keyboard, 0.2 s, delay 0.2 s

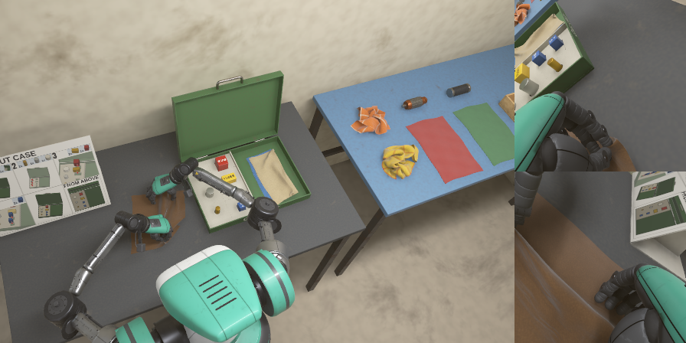R -190 1622 890, -2 100 -1, -97 -2 -24, 58, tips 15 9 125, 21 82 126, 4 82 126, -13 82 122, -28 85 109. L -172 1601 711, 0 100 -1, -92 0 -39, 0, tips 16 -45 122, 21 -58 126, 4 -55 124, -12 -52 122, -28 -53 109. Base. Camera 1637, 10 83 54, 99 -12 0

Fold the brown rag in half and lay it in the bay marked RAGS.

R> a1 s1 x4 thumb 1 8 0 index 0 -1 0 ring 0 -4 0 little 0 -5 0
